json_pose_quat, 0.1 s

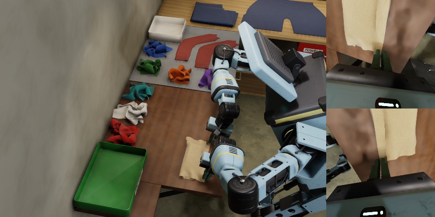R 398 16 27, 26 0 -97, 97 0 26, 6. L 399 231 25, 25 1 -97, -97 0 -25, 6. Base. Camera 399 1349 1387, 13 -74 -67, -98 -20 3
{"right": {"position": [0.398, 0.016, 0.027], "rotation": [0.090, 0.702, 0.700, 0.093], "gripper": 0.006}, "left": {"position": [0.399, 0.231, 0.025], "rotation": [0.094, -0.701, 0.702, -0.088], "gripper": 0.006}, "base": [0.000, 0.000, 0.000]}

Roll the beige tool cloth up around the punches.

{"right": {"position": [0.393, 0.016, 0.027], "rotation": [0.086, 0.703, 0.701, 0.086], "gripper": 0.008}, "left": {"position": [0.394, 0.232, 0.025], "rotation": [0.086, -0.702, 0.703, -0.082], "gripper": 0.008}}
